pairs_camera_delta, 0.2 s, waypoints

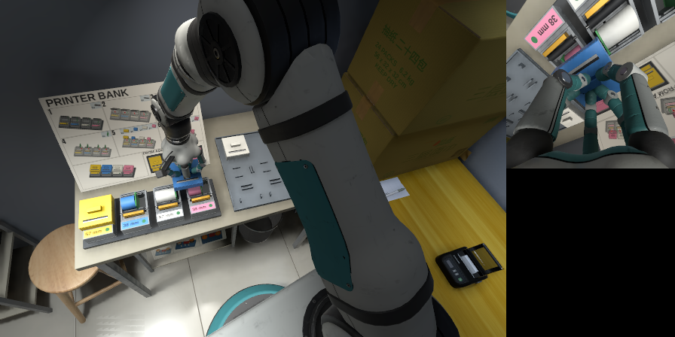R -202 3 803, -9 55 83, -30 -81 51, 10, tips 0 -14 147, 23 -7 146, 7 10 146, -7 10 146, -23 -7 146. Base. Camera 815, 10 -55 -83

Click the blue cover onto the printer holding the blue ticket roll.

position x=-47 y=+22 z=-20 rotation rx=-0.1 ry=-0.3 rz=+0.1 grip=-9 thumb thumb_x=+0 thumb_y=+16 thumb_z=-9 index index_x=-21 index_y=+5 index_z=-11 middle middle_x=-9 middle_y=-17 middle_z=-12 ring ring_x=+7 ring_y=-19 ring_z=-12 little little_x=+22 little_y=+4 little_z=-12 | base forward=+0 left=+0 turn_left=+0.0
